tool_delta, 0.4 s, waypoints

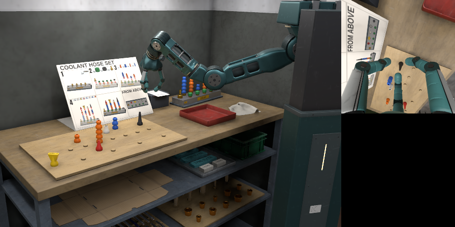R -88 379 1543, -7 99 13, 49 15 -86, 39, tips 0 -28 152, 24 14 153, -24 14 152. Base. Camera 548, 1 31 95, 100 -2 0

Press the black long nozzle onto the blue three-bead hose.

R436545563500499499500t500500500i500500500m501500500 B500500500
